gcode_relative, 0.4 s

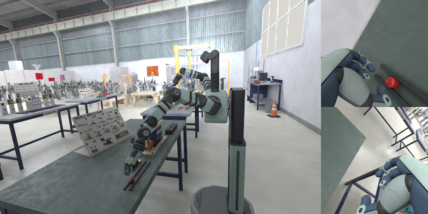R 509 -407 314, 0 0 -100, 98 -20 0, 26, tips 13 13 91, 13 66 91, 5 37 62, -8 34 55. L 437 694 52, 1 0 -100, -27 -96 0, 19, tips 13 -17 91, 14 -60 92, 5 -37 62, -8 -34 55. Base. Camera 50 1348 518, 31 -93 -19, -95 -31 -6

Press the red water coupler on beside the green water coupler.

T1 G91 G1 X0.0 Y0.0 Z0.0 A0.0 B0.0 C0.0 S25.9
T2 G91 G1 X1.7 Y0.1 Z-33.1 A0.0 B0.0 C0.0 S18.7
